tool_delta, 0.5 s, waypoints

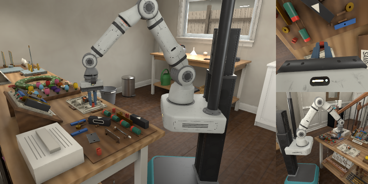R -238 381 910, -1 100 0, -90 -1 -44, 13. Base. Camera 459, 0 33 94, 100 0 0

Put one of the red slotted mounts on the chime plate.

R306544485501500476487 B500500500
